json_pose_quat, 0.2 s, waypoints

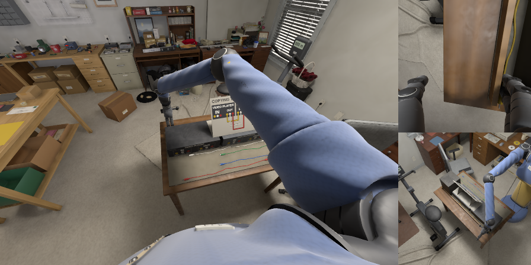R 960 32 49, 15 0 -99, -99 0 -15, 152, tips 0 -92 176, 15 91 178, -15 91 178. Base. Camera 136 -21 810, 65 -15 -75, -23 -97 0
{"arm": {"position": [0.960, 0.032, 0.049], "rotation": [0.054, -0.704, 0.706, -0.054], "gripper": 0.152, "thumb": [0.000, -0.092, 0.176], "index": [0.015, 0.091, 0.178], "middle": [-0.015, 0.091, 0.178]}, "base": [0.000, 0.000, 0.000]}

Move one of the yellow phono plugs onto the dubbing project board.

{"arm": {"position": [0.960, 0.032, 0.048], "rotation": [0.055, -0.704, 0.706, -0.055], "thumb": [0.000, -0.093, 0.176], "middle": [-0.015, 0.090, 0.179]}}
